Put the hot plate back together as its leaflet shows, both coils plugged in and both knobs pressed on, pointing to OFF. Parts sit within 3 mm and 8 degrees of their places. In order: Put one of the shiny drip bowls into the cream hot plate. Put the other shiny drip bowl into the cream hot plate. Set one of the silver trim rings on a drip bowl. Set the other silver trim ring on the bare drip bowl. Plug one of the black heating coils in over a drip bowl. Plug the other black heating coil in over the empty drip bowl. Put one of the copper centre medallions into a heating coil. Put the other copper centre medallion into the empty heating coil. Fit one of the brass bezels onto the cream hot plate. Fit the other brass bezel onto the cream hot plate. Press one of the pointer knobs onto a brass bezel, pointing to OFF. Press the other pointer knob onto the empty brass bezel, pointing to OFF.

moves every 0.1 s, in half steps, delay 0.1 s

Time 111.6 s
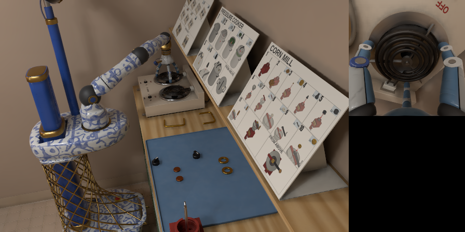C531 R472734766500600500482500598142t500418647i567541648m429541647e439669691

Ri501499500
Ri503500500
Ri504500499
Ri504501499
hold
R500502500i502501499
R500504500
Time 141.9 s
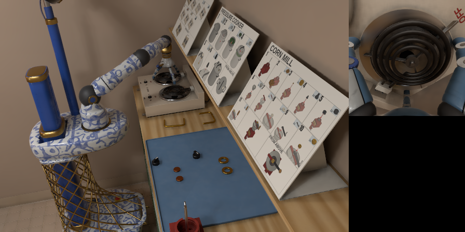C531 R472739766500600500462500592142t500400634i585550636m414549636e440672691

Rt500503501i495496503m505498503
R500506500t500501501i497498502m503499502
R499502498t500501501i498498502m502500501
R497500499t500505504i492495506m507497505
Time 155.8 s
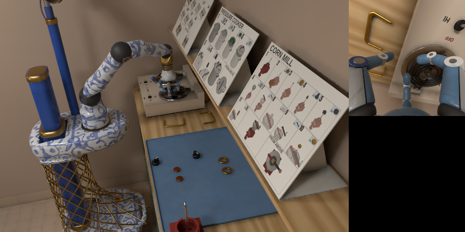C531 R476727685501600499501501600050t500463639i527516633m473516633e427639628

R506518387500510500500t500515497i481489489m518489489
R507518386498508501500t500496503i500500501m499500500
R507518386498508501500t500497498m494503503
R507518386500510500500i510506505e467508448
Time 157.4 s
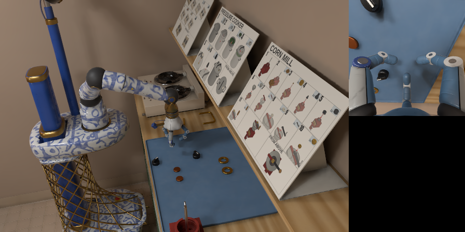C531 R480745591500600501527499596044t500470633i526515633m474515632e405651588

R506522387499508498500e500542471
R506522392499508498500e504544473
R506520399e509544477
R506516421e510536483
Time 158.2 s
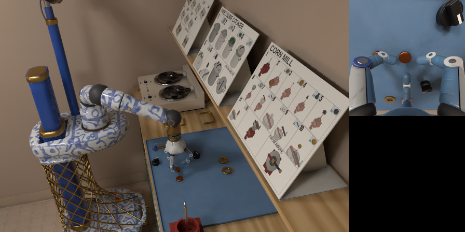C531 R482751557500600500533500594044t500470633i526515633m474515632e407666578

hold
hold
R499512496
R498526494500502500500
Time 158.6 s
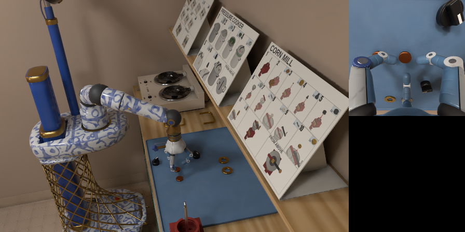C531 R482751557500600500533500594044t500470633i526515633m474515632e407666578

R498532494
R499526498
R500514500
hold
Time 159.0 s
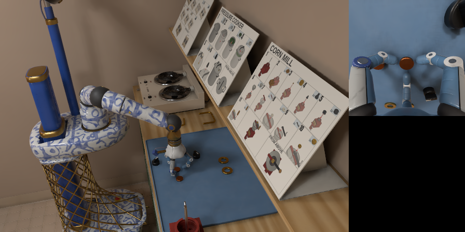C531 R481757556500600500534500594044t500470633i526515633m474515632e408669577

hold
Ri498499500m502499500
Rt500502500i496497500m504498500
Rm504498500
Rt500505500i496497500m504498500
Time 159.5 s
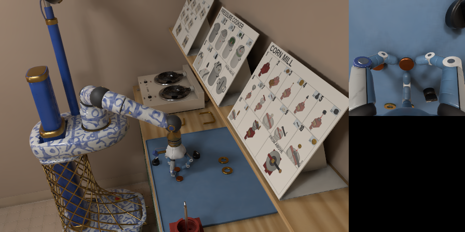C531 R481757556500600500534500594038t500471633i523513633m477513632e408669577

Rt500505500i495498500m504498500
Rt500505500i495498500m504498500
Rt500504500i495498500m504498500
Rt500503500i496497500m504498500
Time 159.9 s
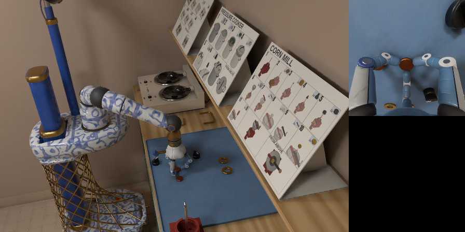C531 R481757556500600500534500594029t500476633i519511633m481511632e407669577

Rt500499500i500499500m500499500
Rt500501498i497498497m502498498
Rt500503497i494497496m505497496
Ri495497497m505498497
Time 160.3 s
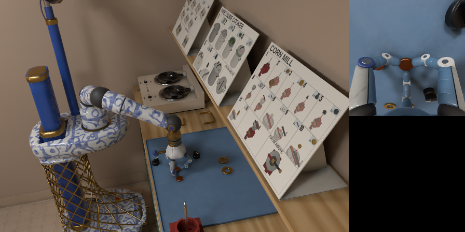C531 R481757556500600500534500594026t500477632i517510632m482510632e407669577

Rt500504499m505498498
Rt500502500i497498499m504498499
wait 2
R500494500t500503499i496497498m504497498
R499486503t500504498i495497497m505497497
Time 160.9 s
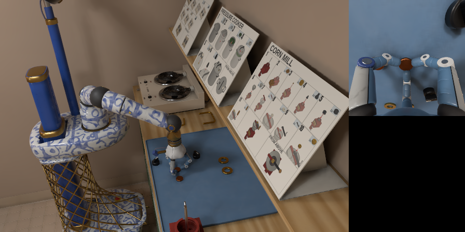C531 R481757556500600500534500594025t500477632i517510632m483510632e407669577

R498480516t500503499i496497498m504498498
R496478534i497498498m503498498
R497476563
R496474590e491458518
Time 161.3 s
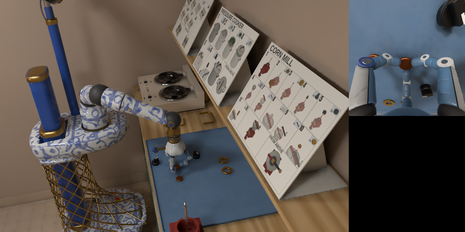C531 R481754560500600500534500594025t500477633i516510632m483510632e406665579

R494474605i497497498
R493476611t500503498m504498497
R494478615t500504498i496496498
R494478615m505497497e505462533
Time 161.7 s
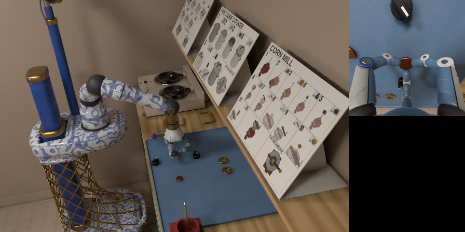C531 R480749580501600499534501594025t500477633i516510632m483510632e405656584

R492476617e508466533
R493478614i496496497
R493480614
R494480615
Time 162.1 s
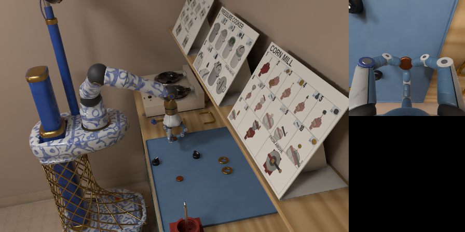C531 R479744604501600499534501594025t500477633i517510633m483510632e407647592

R494480615e520476540
R494480615e523482540
R493480614e524482542
R493480614
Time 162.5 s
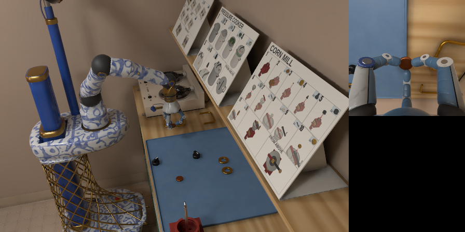C531 R478740628501600499534501594025t500477633i517510633m483510632e411641601

R493478614501500502500m503497498
R493478614t500503498i498497498m502498499
R494476613
R493476611e530498547
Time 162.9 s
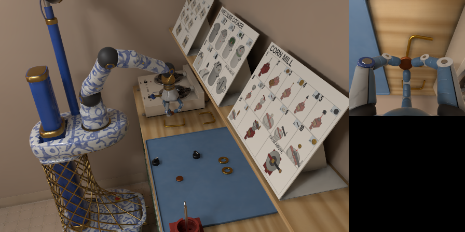C531 R477736652500600499534501594025t500477633i517509633m483509632e416637612

R493478614e533502548
R493480614
R494482615
R493486614
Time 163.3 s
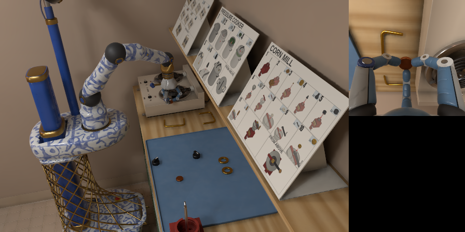C531 R476731676500600499534501594025t500477633i517509633m483509632e423637623

R493490614
R494494615e541522564
R494496615
R494498615
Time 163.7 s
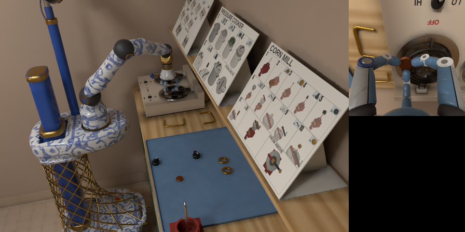C531 R474729700500600499534501594025t500477633i517509633m483509632e431640637

R492498617
R494500615
R494498615t500504498i497496497m504498497e524540585
R493496614i496496497m504497497
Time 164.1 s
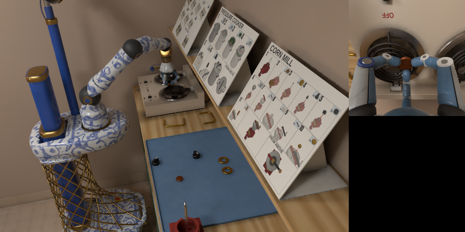C531 R473729724500600499534501594025t500477633i517509633m483509632e437646655

R493498614
R494500615
R494506613502498499500
R493510604
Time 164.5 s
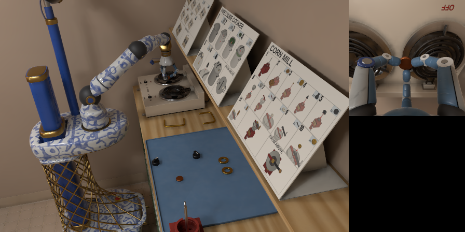C531 R472728748500600499534501594025t500477633i517509632m483509632e439655675

R496512580502500499500
R499510556
R500504529
Rt500503498i498497498m502499498
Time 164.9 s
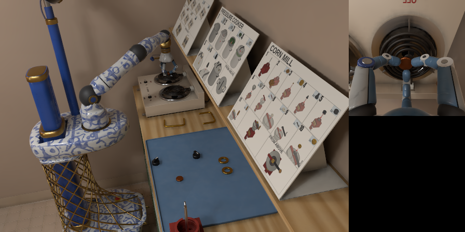C531 R471731766500600500534501594025t500477633i517509632m483509632e436666693

hold
Rm502499499
hold
hold
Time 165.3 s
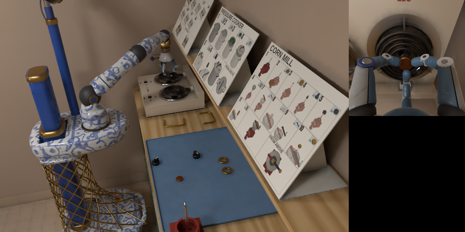C531 R471731767500600500533500594025t500477633i517509632m483509632e436666694

R504506495
R505514494
R505518497
R502514499i498498499
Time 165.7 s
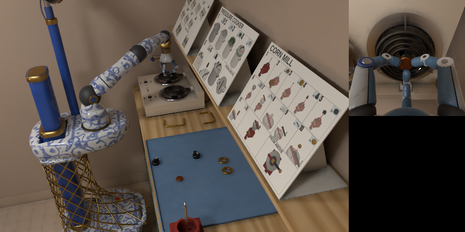C531 R472732766500600500533500594025t500477632i517509632m483509632e437667693

R500508500t500501500i499499500m501499500
Rt500499500i501500500m499500500
Rt500498500i501501500m499501500
Rt500497500i502501500m498501500
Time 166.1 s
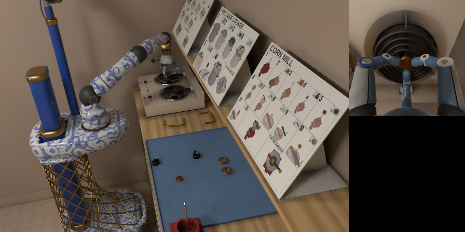C531 R472734766500600500533500594025t500477632i517509633m483509632e437667693

Rt500496500i503502500m497502500
Rt500494500i507504500m494503500
Rt500494500i507504500m495503500
Rt500496501i506504501m496503501
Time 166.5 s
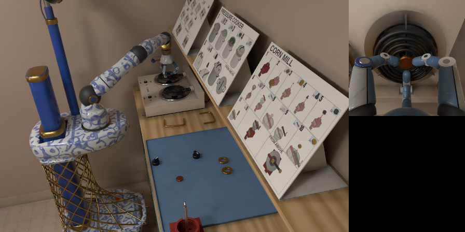C531 R472734766500600500533500594032t500473632i520511632m480511632e437667693

Rt500497501
Rt500498502i499500500m500501500
Rt500501501i496498499m503498499
Rt500503500i494497498m505497498
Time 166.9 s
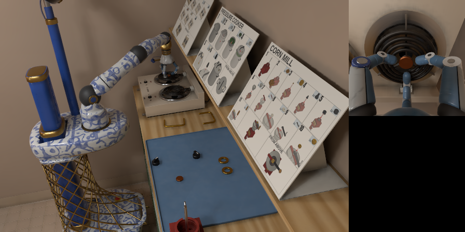C531 R472734766500600500533500594041t500469633i524514632m477513632e437667693

Rt500503499i495497498
R500502500t500502500i503502501m497502501
hold
hold
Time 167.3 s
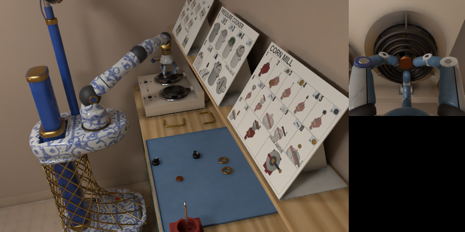C531 R472734766500600500533500594035t500472632i521512631m479512631e437667693

R500494500
R501486497t500498501i503502501m497502501
R500482486e506488484
R500482468t500498500i502501500e512480465
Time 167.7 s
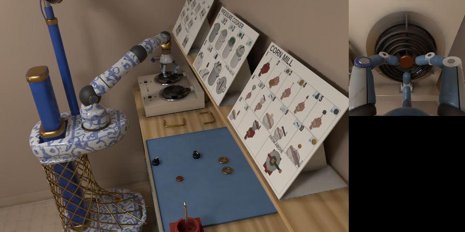C531 R472732766500600500533500594041t500471633i525515633m475514632e437667693

R503484440
R503484416
R503486398
R503490391
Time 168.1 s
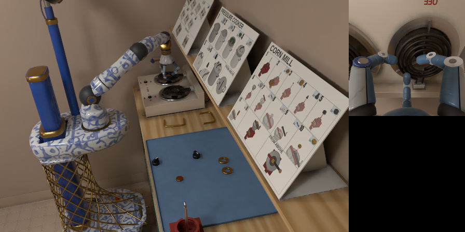C531 R472729752501600500533499594044t500470633i526515633m474515633e439659681

R506494387e499452402
R503494387e492458404
R503498387e486462408
R504498388
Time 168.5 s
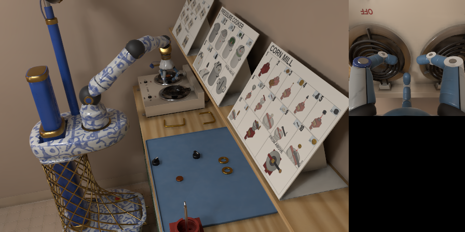C531 R473728729501600501533499594044t500470633i526515633m474515633e439648660

R507500389
R506504387
R506506387e470478424
R506510387e469484427
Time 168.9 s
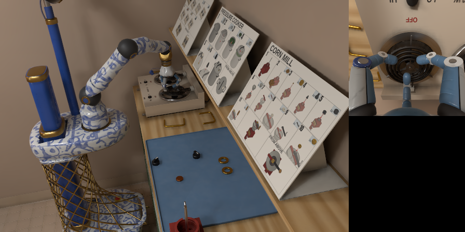C531 R474729702500600500533499594044t500470633i526515633m474515633e431639639

R507514389e468488432
R506518392e470492438
R507522393
R509524392
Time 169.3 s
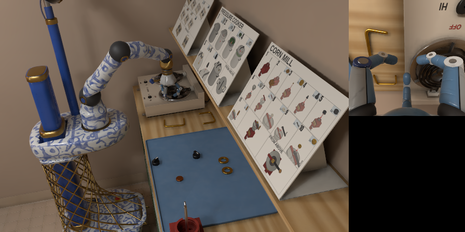C531 R475732682500600500533500594044t500470633i526515633m474515633e426638628

R510522390
R510518390
R508516391e470506445
R508512391e470510445
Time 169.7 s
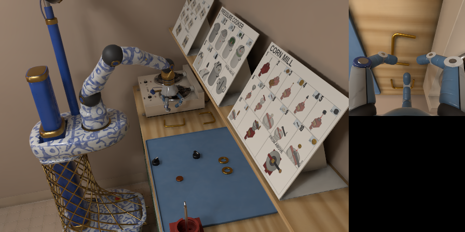C531 R476737659500600500533500594044t500470633i526515633m474515633e420637617

R508510388e470510448
R508510391e470512453
R508512391
R510512390
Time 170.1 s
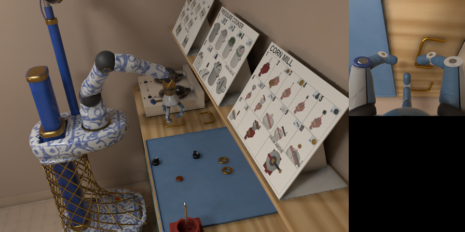C531 R478739636500600500533500594044t500470633i526515633m474515633e413640605

R508512388499500498500
R508512388
R508514391e482528456
R510514390e487532456
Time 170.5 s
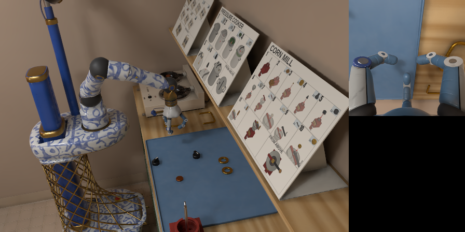C531 R479742613500600500533500594044t500470633i526515633m474515633e408644597

R510516390e490534461
R510516390e491534465
R508516391e495536467
R508516391e497538468
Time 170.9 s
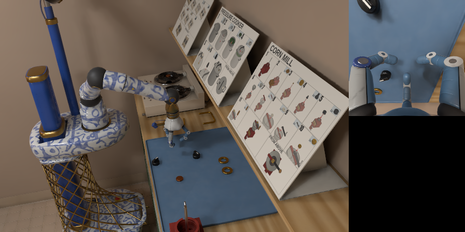C531 R481745590500600501533500594044t500470633i526515633m474515633e406651588

R510516390e501542470
R510516390e505546472
R510516390
R509514392
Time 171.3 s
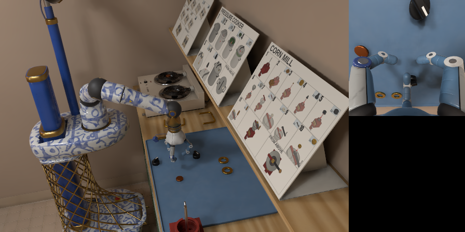C531 R482748567500600501533499594044t500470633i526515633m474515633e406660581

R508514395
R509512402
R508508422
R506504448
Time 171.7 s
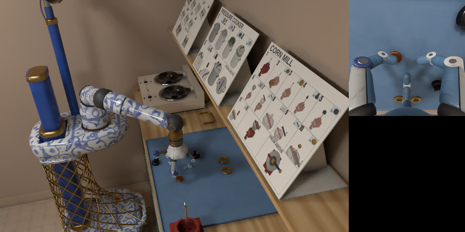C531 R483751545499600501533499594044t500470633i526515633m474515633e410671578

R505502475
hold
hold
hold
